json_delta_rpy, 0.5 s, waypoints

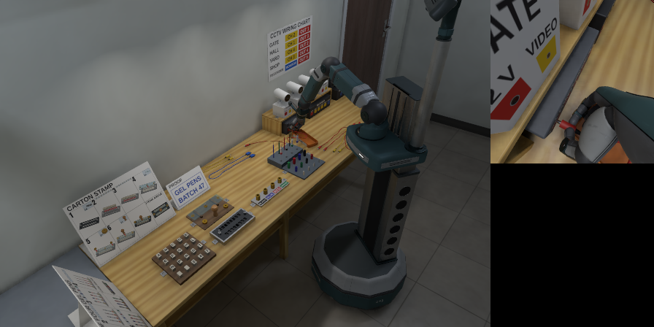R 245 -575 28, 62 -1 -78, -71 -43 -56, 1, tips 18 34 107, 19 55 108, 7 45 62. Base. Camera 914 1293 1243, -15 -79 -59, -97 23 -6

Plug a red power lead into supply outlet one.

{"arm": {"position": {"x": 6.3, "y": -8.7, "z": 0.3}, "rotation": {"roll": -0.2, "pitch": 0.1, "yaw": -0.2}, "grip": 0.00, "thumb": {"thumb_x": 3.0, "thumb_y": 17.0, "thumb_z": -9.0}, "index": {"index_x": 4.0, "index_y": -17.0, "index_z": -12.0}, "middle": {"middle_x": 0.0, "middle_y": 0.0, "middle_z": 1.8}}}
